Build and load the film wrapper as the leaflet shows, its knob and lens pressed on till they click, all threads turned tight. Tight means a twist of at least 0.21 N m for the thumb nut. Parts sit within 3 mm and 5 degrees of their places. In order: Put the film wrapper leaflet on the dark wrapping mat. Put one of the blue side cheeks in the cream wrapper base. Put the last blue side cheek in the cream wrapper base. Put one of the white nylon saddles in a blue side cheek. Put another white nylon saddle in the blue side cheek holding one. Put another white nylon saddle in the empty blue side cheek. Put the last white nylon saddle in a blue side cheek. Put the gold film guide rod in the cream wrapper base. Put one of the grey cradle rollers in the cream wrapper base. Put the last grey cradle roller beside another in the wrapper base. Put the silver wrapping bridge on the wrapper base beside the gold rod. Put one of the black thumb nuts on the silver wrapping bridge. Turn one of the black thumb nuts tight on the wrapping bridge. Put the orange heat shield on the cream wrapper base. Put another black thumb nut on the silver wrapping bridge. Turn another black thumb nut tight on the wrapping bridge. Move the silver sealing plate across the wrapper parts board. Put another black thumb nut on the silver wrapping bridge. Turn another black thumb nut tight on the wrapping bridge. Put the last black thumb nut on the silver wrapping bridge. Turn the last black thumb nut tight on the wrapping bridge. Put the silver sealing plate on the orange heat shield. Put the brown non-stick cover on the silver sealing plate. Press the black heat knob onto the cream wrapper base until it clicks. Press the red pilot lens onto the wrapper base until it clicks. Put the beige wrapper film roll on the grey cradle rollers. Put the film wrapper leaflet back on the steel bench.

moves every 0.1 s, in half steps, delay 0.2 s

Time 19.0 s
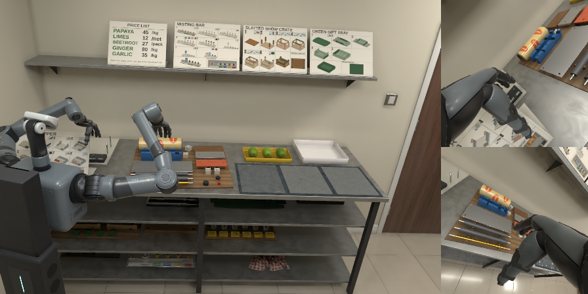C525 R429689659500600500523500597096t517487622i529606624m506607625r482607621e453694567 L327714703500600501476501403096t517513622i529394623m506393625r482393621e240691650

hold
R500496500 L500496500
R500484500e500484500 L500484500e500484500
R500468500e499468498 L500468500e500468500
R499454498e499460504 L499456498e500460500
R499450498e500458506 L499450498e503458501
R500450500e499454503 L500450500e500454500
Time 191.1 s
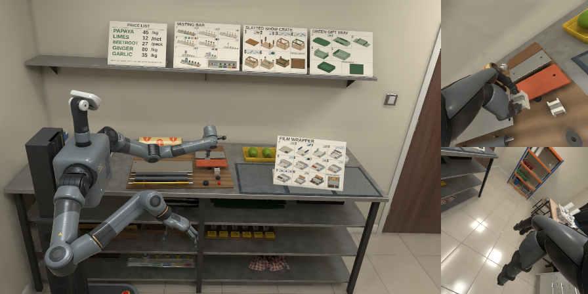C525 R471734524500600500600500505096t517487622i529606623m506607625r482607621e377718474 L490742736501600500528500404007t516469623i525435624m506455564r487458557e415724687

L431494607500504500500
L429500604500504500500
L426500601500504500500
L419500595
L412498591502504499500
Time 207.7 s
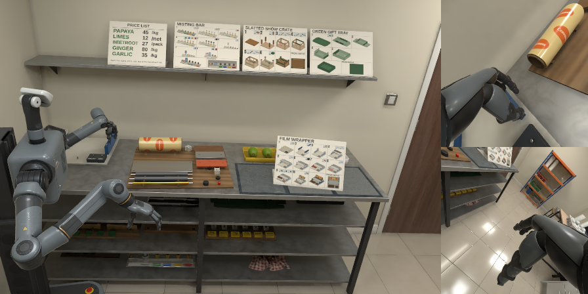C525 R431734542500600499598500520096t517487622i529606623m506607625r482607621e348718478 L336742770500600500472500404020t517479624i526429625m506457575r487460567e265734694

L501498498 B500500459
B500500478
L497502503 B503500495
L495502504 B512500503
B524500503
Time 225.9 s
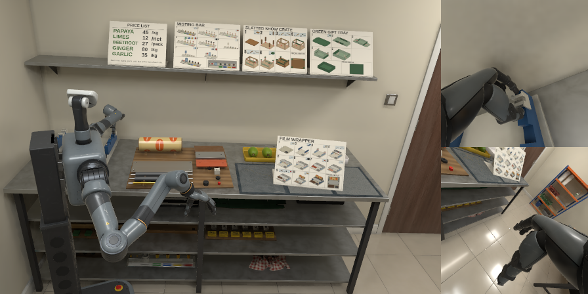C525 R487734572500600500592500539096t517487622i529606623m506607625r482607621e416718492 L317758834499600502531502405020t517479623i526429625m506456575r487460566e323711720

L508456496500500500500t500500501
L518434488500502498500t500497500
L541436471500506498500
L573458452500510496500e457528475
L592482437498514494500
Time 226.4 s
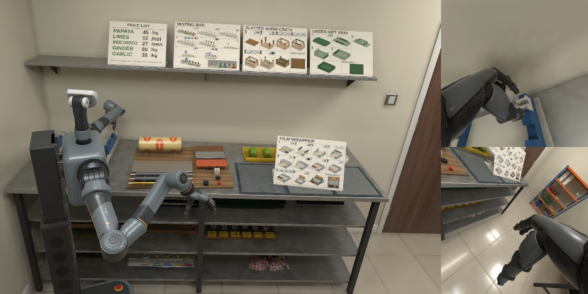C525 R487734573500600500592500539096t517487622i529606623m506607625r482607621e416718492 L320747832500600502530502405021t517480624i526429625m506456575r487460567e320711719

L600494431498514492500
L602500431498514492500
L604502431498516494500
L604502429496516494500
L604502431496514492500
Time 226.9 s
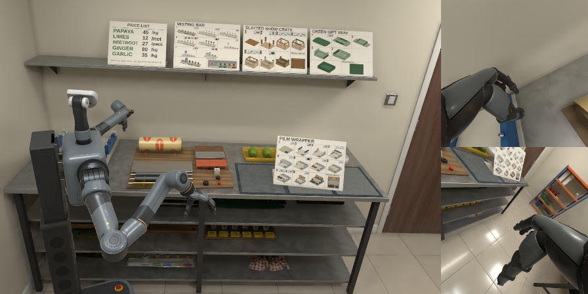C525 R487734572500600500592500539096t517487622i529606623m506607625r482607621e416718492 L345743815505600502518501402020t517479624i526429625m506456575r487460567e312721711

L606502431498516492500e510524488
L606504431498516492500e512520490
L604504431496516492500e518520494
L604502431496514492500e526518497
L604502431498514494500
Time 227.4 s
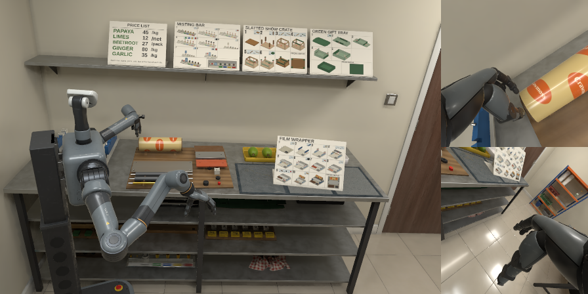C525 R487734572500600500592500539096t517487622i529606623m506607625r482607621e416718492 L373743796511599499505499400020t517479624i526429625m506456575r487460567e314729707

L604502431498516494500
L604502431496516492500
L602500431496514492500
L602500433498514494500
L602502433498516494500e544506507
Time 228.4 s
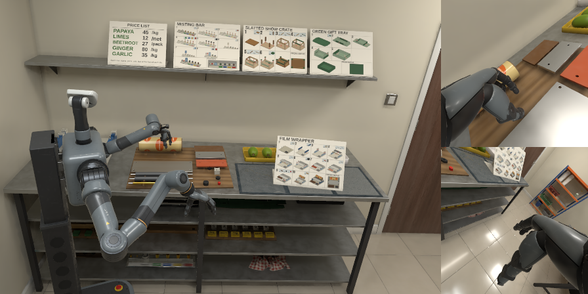C525 R487734572500600500592500539096t517487622i529606623m506607625r482607621e416718492 L429743758521597490477495403020t517479624i526429625m506456575r487460567e335736708

L537500475500506496500
L520500485
hold
hold
hold
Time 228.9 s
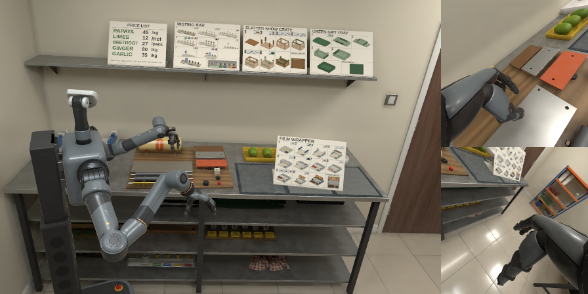C525 R487734572500600500592500539096t517487622i529606623m506607625r482607621e416718492 L440744750523597489472496404020t517479624i526429625m506456575r487460567e343737707

B500500495
B500500483
R500500498 L502498498 B500500464
L504498496 B500500448
R500500494 L504498496500502500500 B500500437
B500500435
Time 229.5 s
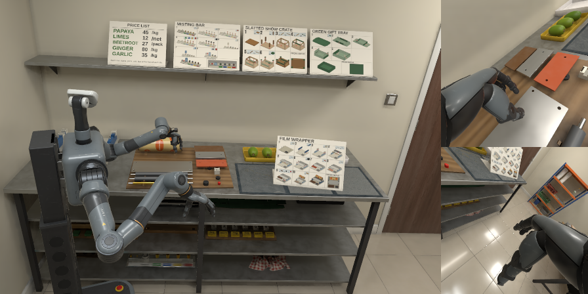C525 R486734566500600499594500534096t517487622i529606623m506607625r482607621e411718489 L447744746522597488467495406020t517479624i526429625m506456575r487460567e349737707

L500500500 B500500439
B500500449
R501500502 B500500463
R501500502 L499500503 B500500481
R501500504 L497500503
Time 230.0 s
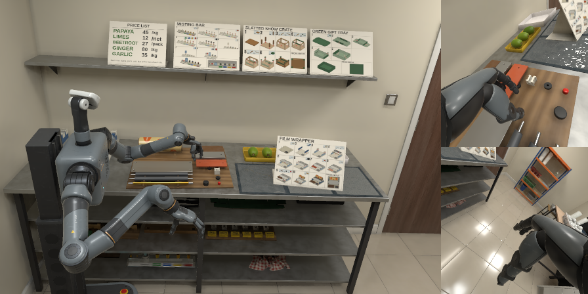C525 R476734534500600500599500513096t517487622i529606623m506607625r482607621e386718477 L479743718519597483446495416020t517479624i526429625m506456575r487460567e374737703

L495500504500498500500
hold
L500500500
hold
hold
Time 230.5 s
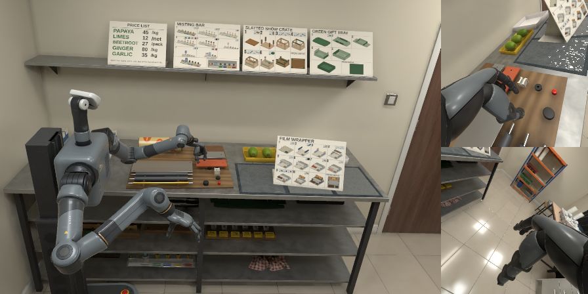C525 R474734531500600500600500509096t517487622i529606623m506607625r482607621e382718476 L482744715518597482444495417020t517479624i526429625m506456575r487460567e377737702

hold
L501500502500498500500
L509504507500490500500
L517508513500482500500
L529512524500470500500
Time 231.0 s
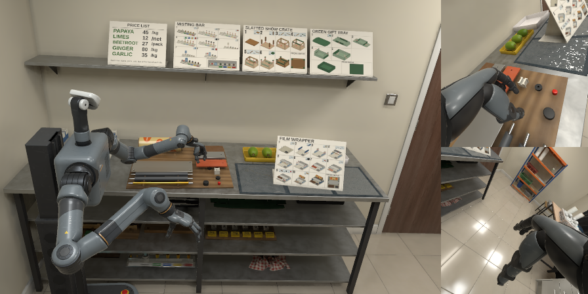C525 R474734531500600500600500509096t517487622i529606623m506607625r482607621e382718476 L482744715518597483445495417020t517479624i526429625m506456575r487460567e378737702

L541514532500458500500
L550520540502446499500
L556522544502438499500
L558522545502438499500
L557522544502440499500
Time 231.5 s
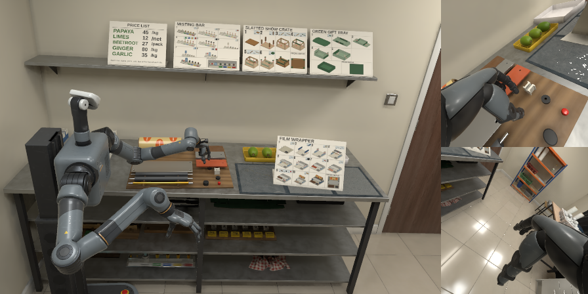C525 R474734531500600500600500509096t517487622i529606623m506607625r482607621e382718476 L491747722523597489475495403020t517479624i526429625m506456575r487460567e390735698

L549526538501446497500
L538528531501458497500
L522530520502476499500
L509526507502490499500
L501518502
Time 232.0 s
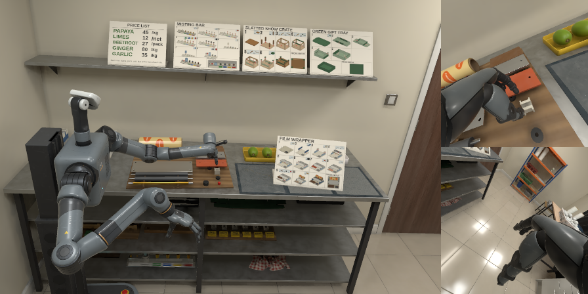C525 R474734531500600500600500509096t517487622i529606623m506607625r482607621e382718476 L506754733526597501525494403020t517479624i526429625m506456575r487460567e412724688

hold
hold
hold
hold
L498514501
L498528501
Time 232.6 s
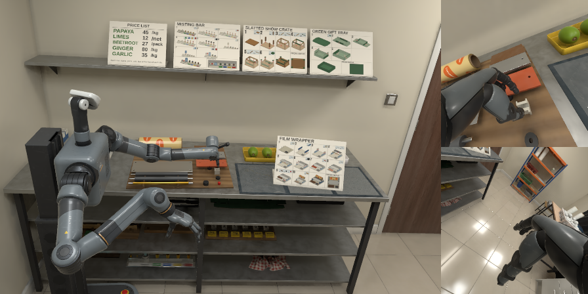C525 R474734531500600500600500509096t517487622i529606623m506607625r482607621e382718476 L507758734526597503529495404020t517479624i526429625m506456575r487460567e414723686

L498540501
L500542500
L500536500
L500526500
hold
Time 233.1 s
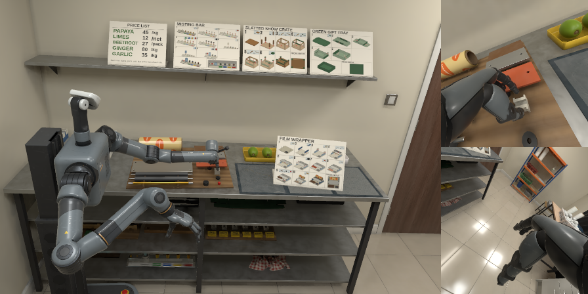C525 R474734531500600500600500509096t517487622i529606623m506607625r482607621e382718476 L507766734526597503529495404020t517479624i526429625m506456575r487460567e414725685

L499504498
hold
hold
Lt500497500i500504500
Lt500495500i500506500
Lt500495500i500506500
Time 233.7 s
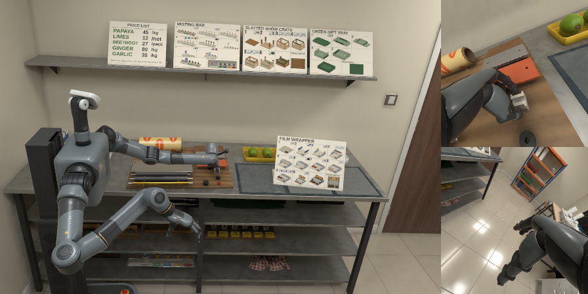C525 R474734531500600500600500509096t517487622i529606623m506607625r482607621e382718476 L507769734526597503529495404020t517479624i526429625m506456575r487460567e414726684

Lt500495500i500506500
Lt500495500i500506500
Lt500495499i499507498
Lt502483495i499518493m500500497r500500498
Lt503471489i497528486r500500497
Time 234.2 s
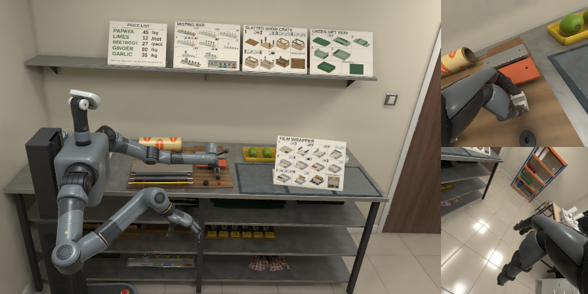C525 R474734531500600500600500509096t517487622i529606623m506607625r482607621e382718476 L507769733526597503529495404012t517474624i525435626m506456575r487460567e414726684

Lt505467486i498530484m500500497
Lt506466486i497531484m500500497r500500497
Lm500500497r500500497
Lt510468487m500500497
Lm500500497r500500497
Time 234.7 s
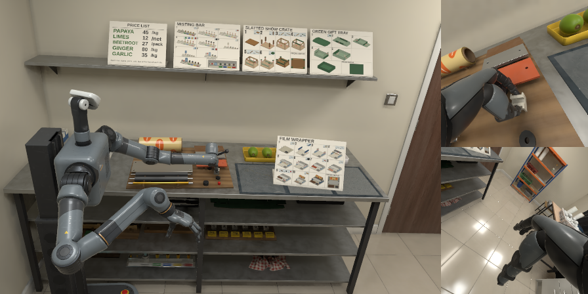C525 R474734531500600500600500509096t517487622i529606623m506607625r482607621e382718476 L507769734526597503529495404008t512471623i525438624m506456571r487460564e414726684

L498496501
L500482500t511468487m500500497r500500497
L500464500
L500438500t511468487m500500497r500499498e498486518
L498418501
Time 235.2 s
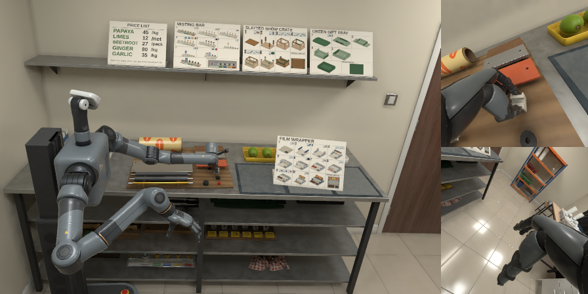C525 R474734531500600500600500509096t517487622i529606623m506607625r482607621e382718476 L507768734526597503529495404008t512471623i525438624m506456567r487460559e413725684

L489400506
L473396514t511467487m500499499r500499499
L441418525
L410450540500502500500
L390478549
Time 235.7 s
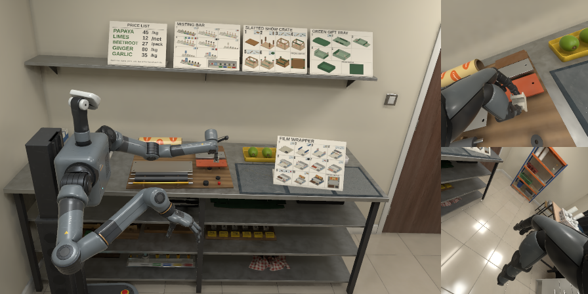C525 R474734531500600500600500509096t517487622i529606623m506607625r482607621e382718476 L504745735526596503529495404008t514472623i525438625m506456564r487459557e412721690

L385494553
L384500551e406532539
L385502548e404524533
L384500551499502503500
L384500551
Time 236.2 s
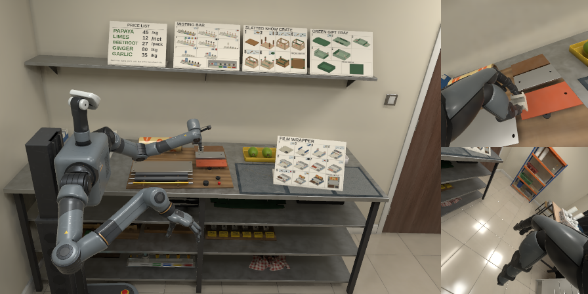C525 R474734531500600500600500509096t517487622i529606623m506607625r482607621e382718476 L476738747527596503528495404009t515472623i525438625m506455563r487458557e391731702

L384500551
L386502550
L388500549e414510502
L386500550e415506498
L386498550500500500500e421506491
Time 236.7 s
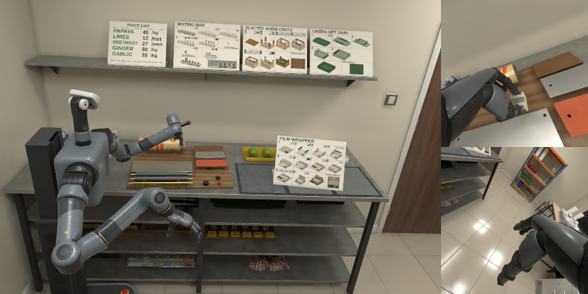C525 R474734531500600500600500509096t517487622i529606623m506607625r482607621e382718476 L445739761526596502527495404009t515472623i525438625m506455563r487458557e366736705

L385500548e428506487
L387500548501502502500t510467486r500499500e432504486
L388498549e438500486
L386500550e444498486
L386500550e448496484
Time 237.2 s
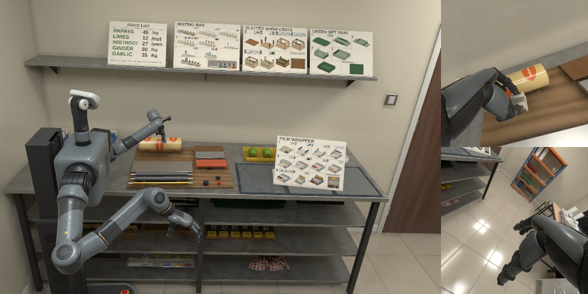C525 R474734531500600500600500509096t517487622i529606623m506607625r482607621e382718476 L414739775526596502526495404009t515472623i525438625m506455563r487458557e345738703

L386500550500500500500e451492487
L388498549e456490490
L386498550e461488492
L386498550e464484493
L386498550e465480497
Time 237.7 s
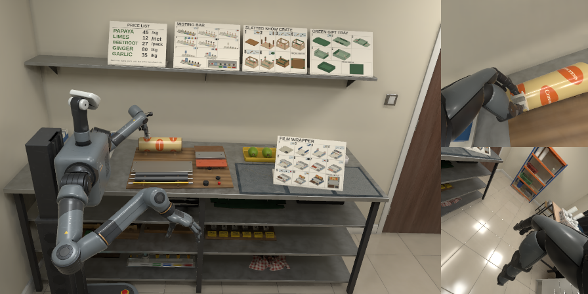C525 R474734531500600500600500509096t517487622i529606623m506607625r482607621e382718476 L383739789526596501525494403009t518473623i525438625m506455563r486457557e331736700

L388498549
L387498548503502501500
L385500548
L386500550
L388500549
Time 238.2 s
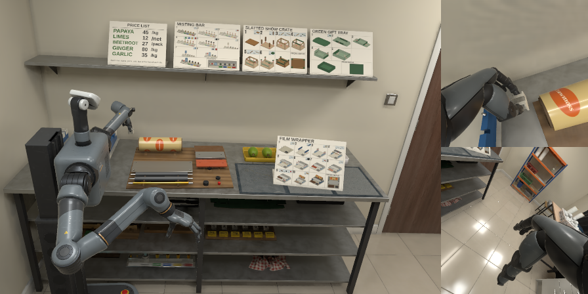C525 R474734531500600500600500509096t517487622i529606623m506607625r482607621e382718476 L353739803526597501525495403009t518473623i525438625m506455563r486457557e323730700

L392504548
L401514543
L430536531
L460552518
L484548508
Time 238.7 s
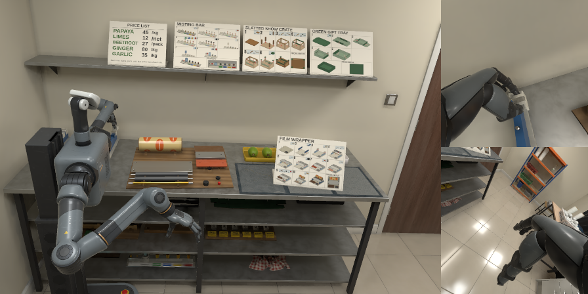C525 R474734531500600500600500509096t517487622i529606623m506607625r482607621e382718476 L323740817526596501524495403009t518473623i525438625m506455563r486457557e319719706

L496534501500500500500
L502518499
L502506499
hold
hold
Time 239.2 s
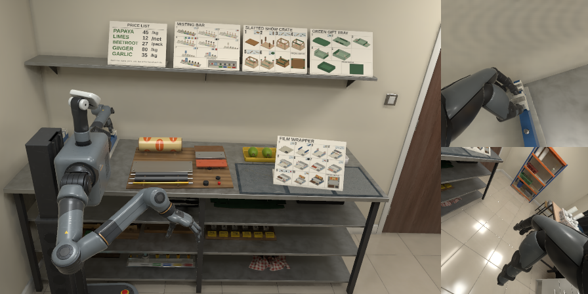C525 R474734531500600500600500509096t517487622i529606623m506607625r482607621e382718476 L318751819526596501524495403009t518473623i525438625m506455563r486457557e321719707

hold
L500506500499498503500
L499512498499496504500
L499514498499496504500
L497516499
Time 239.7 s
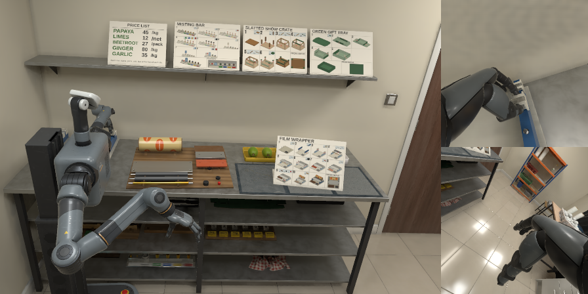C525 R474734531500600500600500509096t517487622i529606623m506607625r482607621e382718476 L318752819525597501525495403009t518473623i525438625m506455563r486457557e321720707

L497514499
L500512500
L500508500t506467486
hold
hold
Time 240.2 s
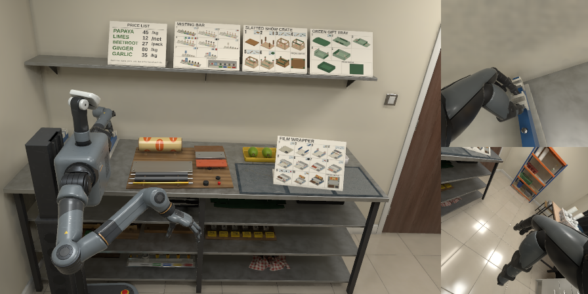C525 R474734531500600500600500509096t517487622i529606623m506607625r482607621e382718476 L317755819524597501527495404009t518472623i525438625m506455563r486457557e321721706

hold
hold
L499498498498500501500
hold
hold
hold
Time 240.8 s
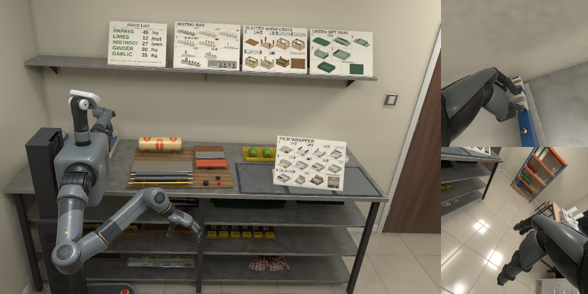C525 R474734531500600500600500509096t517487622i529606623m506607625r482607621e382718476 L317756819523597501527495404009t517472623i525438625m506455563r486457557e321721706

L499506498
L499512498
L499514498
L500512500
hold
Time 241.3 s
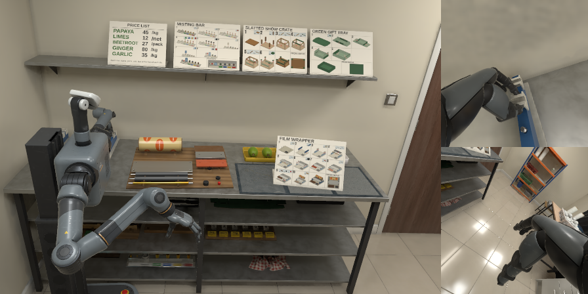C525 R474734531500600500600500509096t517487622i529606623m506607625r482607621e382718476 L317757819523597501527494404009t517472623i525438625m506455563r486457557e321721706

hold
hold
Lt506474491i498525489
Lt502491498i499509497
Lt500501500i500499500
Lt500501500i500499500
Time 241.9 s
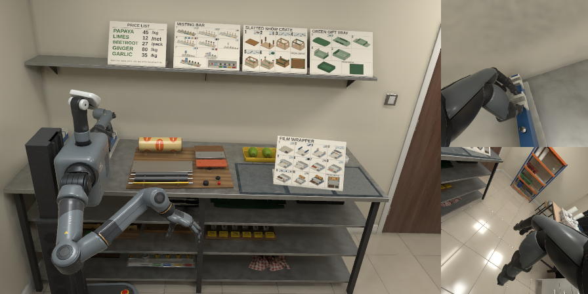C525 R474734531500600500600500509096t517487622i529606623m506607625r482607621e382718476 L317758819523597501527494404010t517472623i525438625m506455563r486457557e322722706

Lt500501500i500498500
Lt500502500i500498500
L500502500t500505500i500494500m500500502r500501501
Lt501506500i501492500m500501505r500501505
Lt501503500i501491500m500502507r500503507
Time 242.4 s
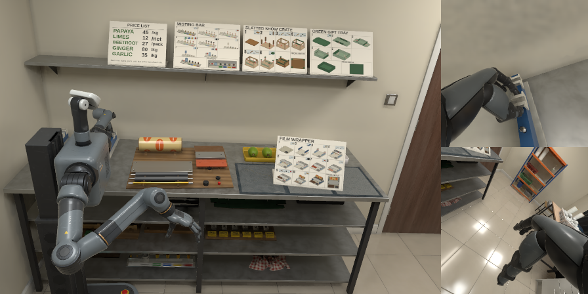C525 R474734531500600500600500509096t517487622i529606623m506607625r482607621e382718476 L317758819523597501527494404014t516476624i525435625m506455563r486457557e322722706

Li501493500m500501508r500502507
Lt500499500m500500506r500501505
Li500497501r500500503
Lm500500502
Lr500500501
